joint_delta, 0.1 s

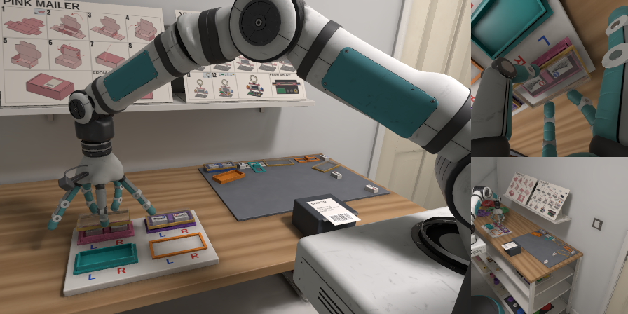R joints -44 54 64 0 61 45, 554 477 68, 0 0 -100, 100 -1 0, 55, tips 0 -35 146, 102 -33 138, 21 29 147, -21 29 147, -103 -34 137. Torso joints 701. Base. Camera -149 446 453, 87 -36 -34, -37 -93 4

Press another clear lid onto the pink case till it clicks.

R500502505500494495485t500503500i500500500m499499499r501498500l500500500 B500500500
